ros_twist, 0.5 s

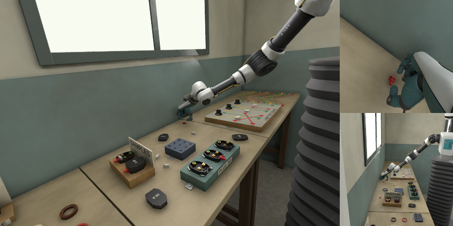R 313 -672 21, 0 0 -100, 51 -86 0, 18, tips 17 24 106, 17 70 108, 6 43 74, -10 40 66, -22 39 59. Base. Camera 639 215 375, -25 -92 -30, -95 28 -9

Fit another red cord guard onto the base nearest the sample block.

twist: {linear: {x: 0.001, y: -0.003, z: -0.039}, angular: {x: 0.00, y: 0.00, z: 0.05}}
gripper: {position: 0.018}
thumb: {thumb_x: 0.000, thumb_y: 0.000, thumb_z: 0.000}
index: {index_x: 0.000, index_y: 0.000, index_z: 0.000}
middle: {middle_x: 0.000, middle_y: 0.000, middle_z: 0.000}
ring: {ring_x: 0.000, ring_y: 0.000, ring_z: 0.000}
little: {little_x: 0.000, little_y: 0.000, little_z: 0.000}
cmd_vel: {linear: {x: 0.000, y: 0.000}, angular: {z: 0.000}}
